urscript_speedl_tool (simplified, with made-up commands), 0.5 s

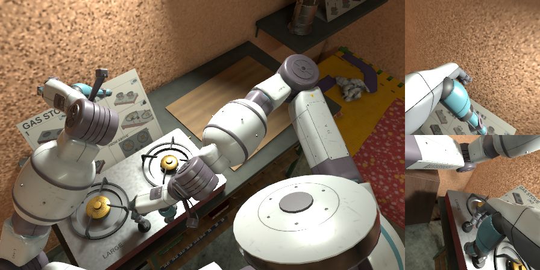R -127 883 340, -3 100 -1, -100 -3 6, 54, tips 21 21 153, 30 96 155, 6 94 154. L -322 600 593, 3 61 79, 99 11 -12, 119, tips 21 13 152, 30 -130 154, 6 -130 154. Camera 1013, 1 81 59, 100 -2 0

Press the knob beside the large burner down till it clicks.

right: speedl(in_tool([0.022, 0.060, 0.055, 0.08, -0.03, 0.00]), a=5)
right: rq_move(174)
right: set_thumb([0.000, 0.012, 0.000])
right: set_index([0.000, -0.016, 0.000])
right: set_middle([0.000, -0.016, 0.000])
left: speedl(in_tool([0.000, 0.000, 0.000, 0.00, 0.00, 0.00]), a=5)
left: rq_move(0)
left: set_thumb([0.000, 0.000, 0.000])
left: set_index([0.000, 0.000, 0.000])
left: set_middle([0.000, 0.000, 0.000])
